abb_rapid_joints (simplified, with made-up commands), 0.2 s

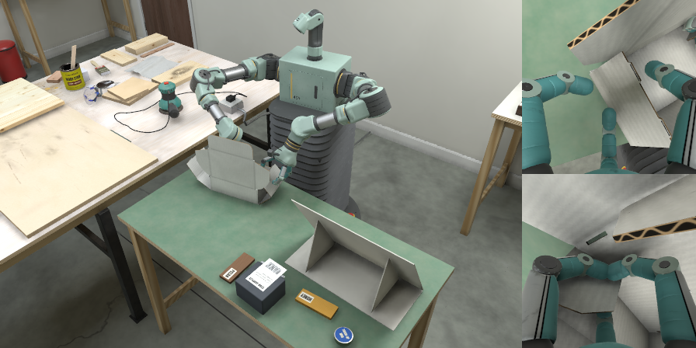R joints 101 24 -121 97 -123 72 117, 578 -135 11, 31 -6 -95, -47 86 -21, 0, tips 0 -8 127, 4 2 127, -12 -3 136. L joints 116 32 -125 116 -124 49 -2, 549 94 110, 47 -29 -84, 3 -94 34, 57, tips 0 54 147, 24 -14 132, -24 -14 132. Torso joints 282. Base. Camera 1721 837 1236, -65 -44 -62, -53 85 -4
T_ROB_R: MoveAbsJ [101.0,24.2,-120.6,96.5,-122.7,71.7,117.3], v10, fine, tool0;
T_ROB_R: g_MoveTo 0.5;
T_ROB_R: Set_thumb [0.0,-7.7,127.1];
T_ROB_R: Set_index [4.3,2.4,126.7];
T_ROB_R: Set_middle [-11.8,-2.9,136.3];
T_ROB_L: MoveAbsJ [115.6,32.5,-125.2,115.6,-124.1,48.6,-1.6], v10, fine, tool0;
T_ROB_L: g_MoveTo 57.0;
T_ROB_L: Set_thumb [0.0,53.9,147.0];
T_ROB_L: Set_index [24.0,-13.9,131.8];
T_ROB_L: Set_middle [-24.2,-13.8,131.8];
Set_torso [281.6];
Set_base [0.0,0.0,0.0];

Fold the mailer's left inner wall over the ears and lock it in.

T_ROB_R: MoveAbsJ [99.6,23.8,-121.2,95.0,-122.0,71.7,116.6], v50, fine, tool0;
T_ROB_R: g_MoveTo 11.4;
T_ROB_R: Set_thumb [0.0,3.3,120.2];
T_ROB_R: Set_index [-10.5,-4.9,112.9];
T_ROB_R: Set_middle [23.4,-13.3,100.8];
T_ROB_L: MoveAbsJ [115.5,32.3,-125.2,115.2,-123.8,48.6,-1.8], v10, fine, tool0;
T_ROB_L: g_MoveTo 4.6;
T_ROB_L: Set_thumb [0.0,23.9,141.5];
T_ROB_L: Set_index [1.5,-1.1,116.0];
T_ROB_L: Set_middle [-1.8,-1.0,116.5];
